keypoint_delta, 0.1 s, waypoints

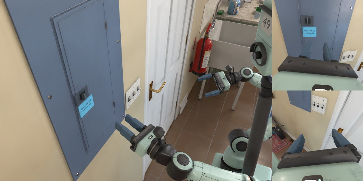R 356 748 904, -96 26 -13, -20 -29 94, 94. L -45 559 488, -76 -14 64, 62 14 77, 40. Camera 1944, 0 65 76, 100 1 0

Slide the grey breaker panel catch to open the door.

R500500500 L478461519470472468486487455
